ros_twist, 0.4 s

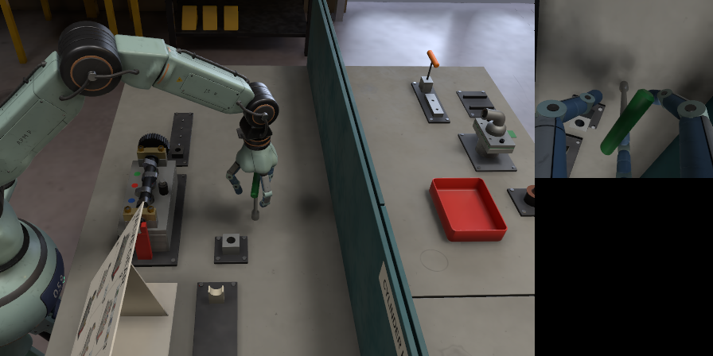R 546 142 99, 0 0 -100, 99 -14 0, 65, tips 0 -41 146, 35 20 147, -35 20 147. Base. Camera 497 -758 977, 6 73 -68, 100 -6 3

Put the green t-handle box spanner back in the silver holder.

twist: {linear: {x: 0.000, y: 0.000, z: 0.000}, angular: {x: 0.00, y: 0.00, z: 0.00}}
gripper: {position: 0.047}
thumb: {thumb_x: 0.000, thumb_y: 0.017, thumb_z: 0.000}
index: {index_x: -0.016, index_y: -0.009, index_z: 0.000}
middle: {middle_x: 0.016, middle_y: -0.009, middle_z: 0.000}
cmd_vel: {linear: {x: 0.000, y: 0.000}, angular: {z: 0.000}}
